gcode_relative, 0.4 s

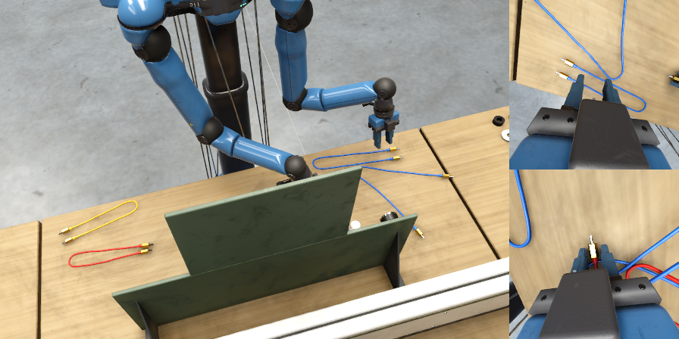R 374 214 16, 0 36 -93, 100 -1 0, 28. L 297 490 133, 26 4 -96, 18 -98 0, 37. Base. Camera 1206 -140 1473, -57 10 -82, 24 97 -6

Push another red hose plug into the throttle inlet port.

T1 G91 G1 X0.0 Y0.0 Z0.0 A0.0 B0.0 C0.0 S0.0
